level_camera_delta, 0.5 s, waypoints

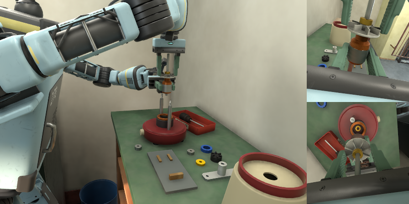R 57 137 807, 0 100 0, -98 0 -17, 51. L 57 195 809, 18 0 -98, -98 1 -18, 37. Base. Camera 399, 1 30 95, 100 -3 0

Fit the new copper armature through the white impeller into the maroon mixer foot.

R499499500500500500511 L500496499500500499490 B500500500
